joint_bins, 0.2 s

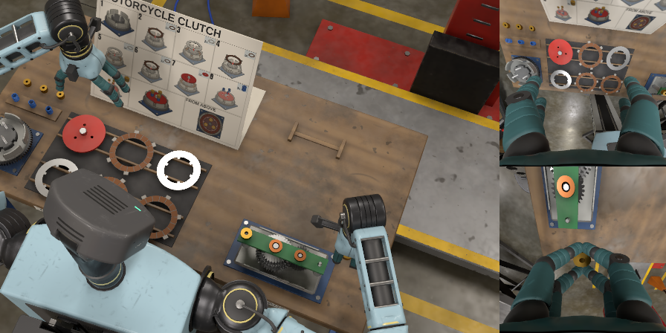R joints 93 108 -83 133 -84 98 -152, 297 -403 135, 1 -1 -100, 100 -4 1, 0, tips 19 -6 130, 19 5 132, -19 4 131, -19 -4 131. L joints 127 47 -97 98 -62 106 -36, 427 202 309, 1 0 -100, 0 -100 0, 112, tips 19 66 131, 19 -66 131, -19 -66 131, -19 66 131. Torso joints 679. Base. Camera -203 -320 1466, 43 12 -90, 29 -96 1

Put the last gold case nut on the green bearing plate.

127 126 127 126 128 128 128 0 128 128 128 128 128 128 128 128 128 128 128 128 127 126 128 126 128 128 127 255 128 128 128 128 128 128 128 128 128 128 128 128 128 108 143 128
